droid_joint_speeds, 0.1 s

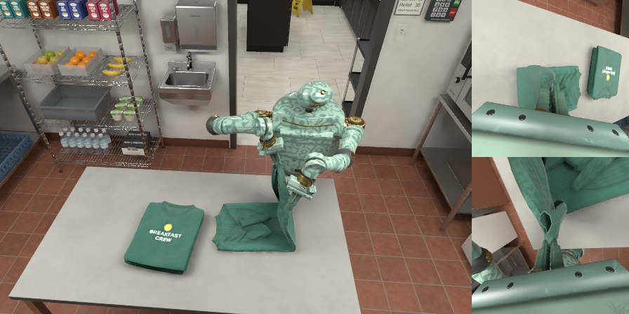R joints 127 46 -80 106 -91 109 32, 451 -138 282, 0 38 -92, 0 -92 -38, 4. L joints 107 -12 -41 39 89 -111 -107, 680 -77 256, 35 -37 -86, -15 -93 34, 6. Torso joints 225. Base. Camera 1577 -158 1297, -74 -11 -66, -15 99 0

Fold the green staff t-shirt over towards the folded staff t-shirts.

[-0.01, 0.01, -0.01, -0.01, 0.00, 0.00, -0.02, 0.98, 0.02, -0.03, 0.00, -0.07, -0.02, 0.04, -0.04, 0.96, 0.000, 0.001, -0.016, 0.00]
